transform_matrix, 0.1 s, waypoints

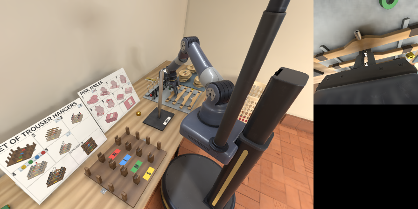R 500 -250 28, -33 -9 -94, 27 -96 0, 11. Base. Camera -173 708 776, 55 -58 -60, -71 -71 4
matrix: 0.904 0.269 -0.332 0.500 0.253 -0.963 -0.092 -0.250 -0.344 -0.001 -0.939 0.028; gripper: 0.011
base: 0.000 0.000 0.000

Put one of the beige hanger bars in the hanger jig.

matrix: 0.905 0.268 -0.331 0.500 0.252 -0.963 -0.091 -0.250 -0.343 -0.001 -0.939 0.035; gripper: 0.000
